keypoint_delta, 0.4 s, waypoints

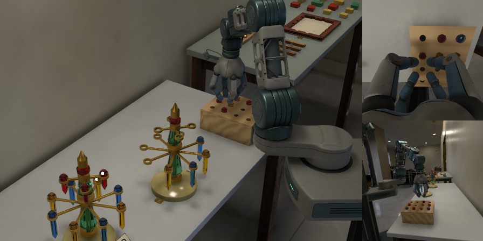R 186 987 1750, 0 100 -1, 98 0 21, 31, tips 0 -25 157, 25 0 158, 0 25 158, -25 0 157. Base. Camera 1142, 1 53 85, 100 -2 0

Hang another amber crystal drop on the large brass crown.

R518514545496500501504500503t500500500i500500500m500500500r500500500 B500500500
